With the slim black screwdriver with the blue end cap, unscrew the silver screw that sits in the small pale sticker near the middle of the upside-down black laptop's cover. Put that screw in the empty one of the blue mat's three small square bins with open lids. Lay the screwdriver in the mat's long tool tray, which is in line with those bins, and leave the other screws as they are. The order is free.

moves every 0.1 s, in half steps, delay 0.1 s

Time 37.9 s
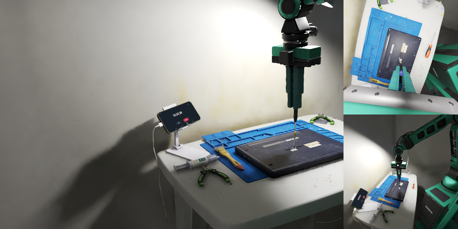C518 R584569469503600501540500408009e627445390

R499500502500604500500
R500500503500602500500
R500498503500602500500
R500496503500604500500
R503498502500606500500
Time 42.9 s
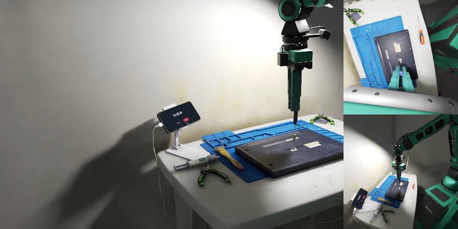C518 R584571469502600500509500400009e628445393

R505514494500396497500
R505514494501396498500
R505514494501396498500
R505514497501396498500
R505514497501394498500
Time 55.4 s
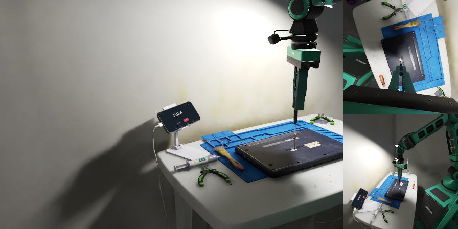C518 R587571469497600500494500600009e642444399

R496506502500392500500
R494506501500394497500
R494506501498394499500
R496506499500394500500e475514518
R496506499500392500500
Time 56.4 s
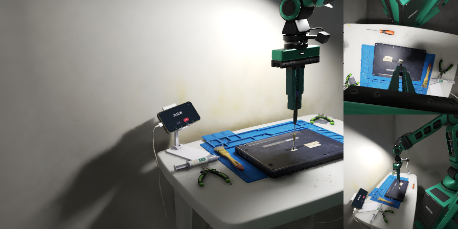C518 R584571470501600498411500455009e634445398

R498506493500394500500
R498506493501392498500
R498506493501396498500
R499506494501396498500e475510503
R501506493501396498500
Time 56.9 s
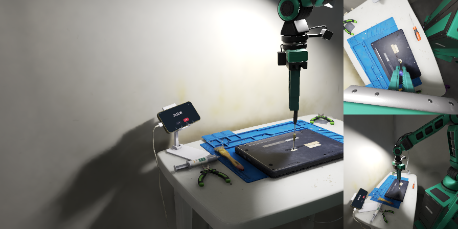C518 R584571469502600500489500401009e630445395

R501506493501396498500
R502506494501392498500
R504506495500394500500
R504506495500394500500
R504506495501394498500
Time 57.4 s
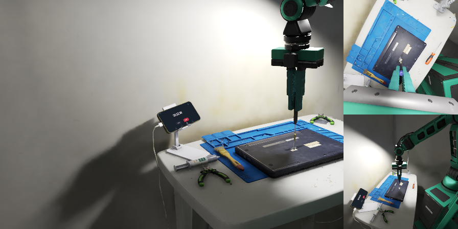C518 R584571468501600502577500436009e628444391

R504506495503394500500
R505506497502394501500
R506506499500394500500
R503504500501402498500
R501496498501438498500
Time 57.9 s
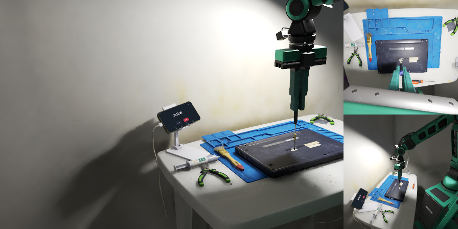C518 R586571468499600502596500529009e628444388

R498488499500486500500
R497486498500540500500e493506515
R494492498500582500500e493508518
R494496498500600500500e494508523
R496498499500602500500
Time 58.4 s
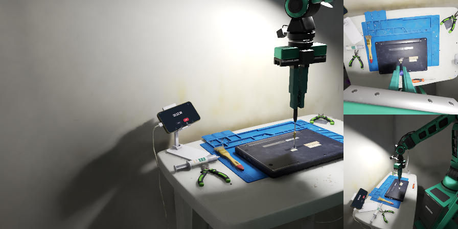C518 R585569468500600503600500505009e628444387

R493498499501604498500
R494498501501604498500
R494500501500604500500
R496500502500606500500
R498498503500606500500
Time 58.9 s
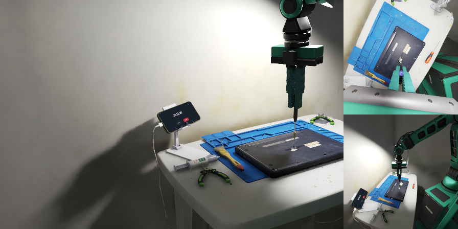C518 R584569468502600502559500419009e628444390

R498498503500602500500
R499498502500602500500
R499500502500604500500
R500498503500606500500
R502498504500604500500
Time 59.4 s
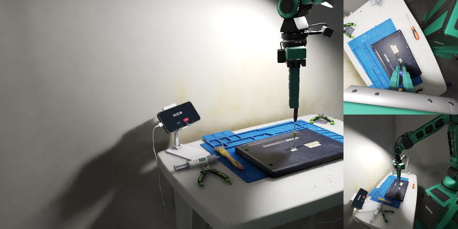C518 R584569469503600499465500406009e631445395

R503498502500602500500
R503500502500604500500e506510528
R503498500500604500500
R502498497500606500500
R506498499500606500500
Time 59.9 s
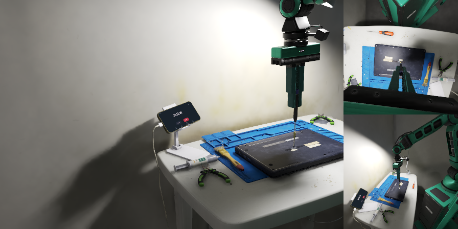C518 R585569470501600497403500477009e634445398

R504498498500604500500
R502498497500604500500
R504498495500606500500
R504500495500604500500
R502498494500606500500
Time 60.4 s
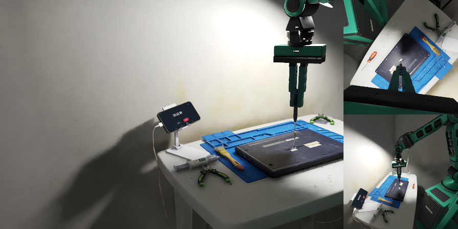C518 R586569470498600498428500569009e639444399

R501498493500604500500
R501498493500604500500
R501498493500602500500
R498498493500604500500e503504512
R495498493500602500500
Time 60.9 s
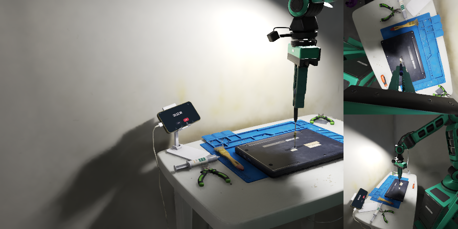C518 R587569469497600500519500598009e643443399

R497498495501596498500
R498500496501562498500
hold
hold
R500498497500500500500
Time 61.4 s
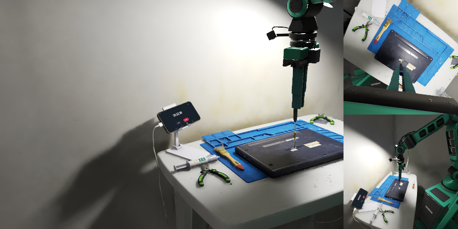C518 R586569468498600502568500573009e643443399

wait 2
R498504499
R500508497
R500510497
R501508498502494501500
R502506501500456500500
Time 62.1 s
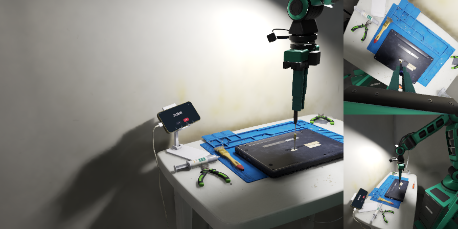C518 R586571468498600502568500574009e643444400

R502506501500416500500
R500506503500398500500
R500506503502396501500
R499506502500394500500
R497506500500396500500
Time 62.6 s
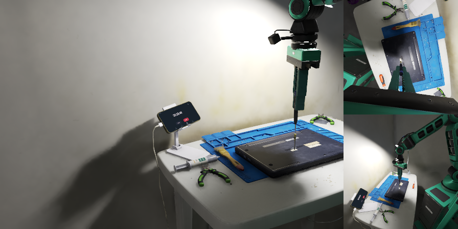C518 R587571469497600500493500600009e643444400

R496506502500396500500
R496506502500396500500
R494506501500392500500
R496506499500394500500
R494506498500394500500
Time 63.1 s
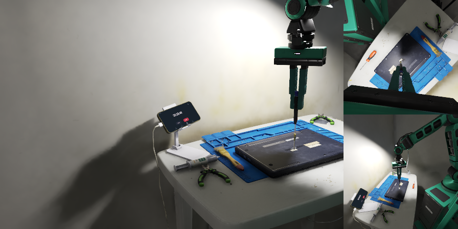C518 R586571470498600498413499549009e639445400

R494506498498396499500e470514515
R495506496500394497500
R495506493501394498500
R497506495500396500500
R497506495500394497500
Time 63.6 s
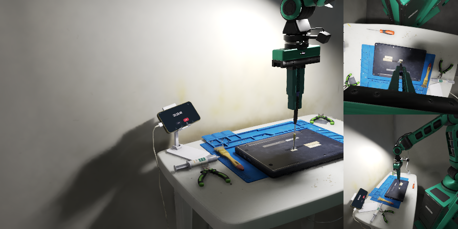C518 R585571470500600498411499455009e634445398

R496506492500396497500
R498506493501394498500
R499506492501392498500
R499506492500394497500
R501506493500396497500
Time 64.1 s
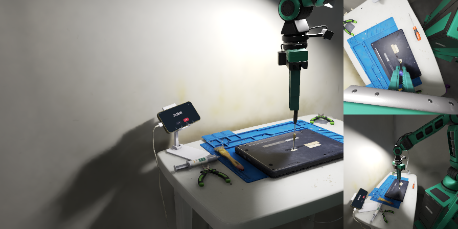C518 R584571469502600500489500401009e631445395

R503506493501396498500
R503506493501394498500
R504506495501394498500
R504506495501396498500e481508505
R505506497501392498500
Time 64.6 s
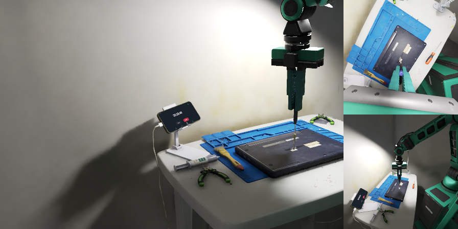C518 R584571468501600502576501435009e629444391

R505506497501392498500
R505506497501396498500
R504506498503394500500
R504504498501400498500
R503496500500436500500
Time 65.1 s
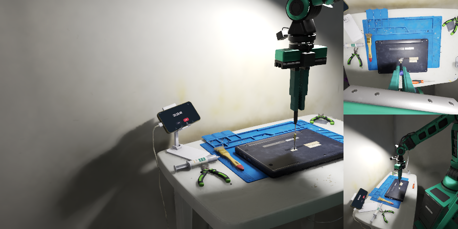C518 R586571468499600503596501528009e628444388

R500486500501484498500
R496486499500540500500
R493492497500582500500
R494498498500600500500
R494498498501604498500
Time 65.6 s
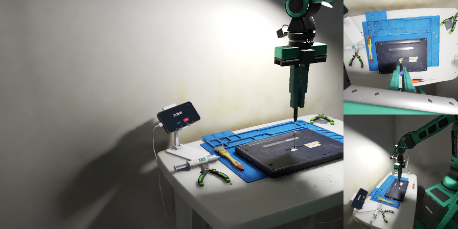C518 R585569468499600503600500505009e629443388

R496498499501604498500
R494498501500604500500e492512527
R496498502500604500500
R496498502500602500500
R496498502500604500500
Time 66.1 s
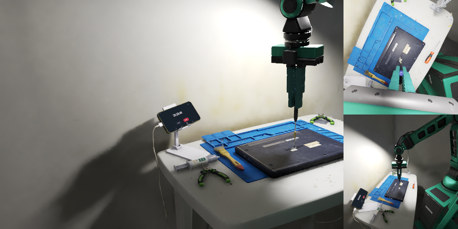C518 R584569468502600502559500419009e629444390

R498498503500604500500
R499500502500606500500
R499500502500606500500
R500498503500604500500
R502498504500604500500
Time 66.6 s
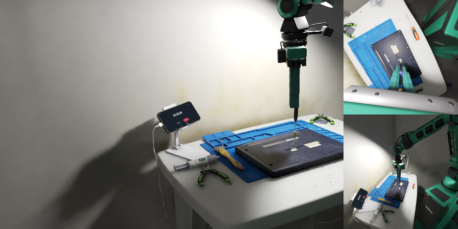C518 R584569469503600499465500406009e631445395

R503498502500604500500
R502500501500606500500
R503498500500604500500
R503498500500602500500
R504498498499602502500e511506524
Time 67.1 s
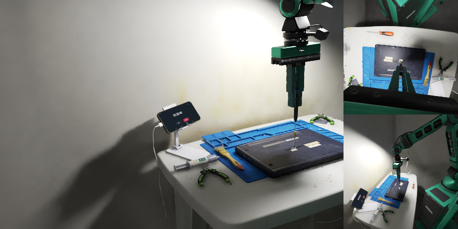C518 R585569470501600497403500478009e635445398

R504498498499604502500
R504498495500604500500
R504500495500604500500
R502498494500604500500
R502498494500604500500
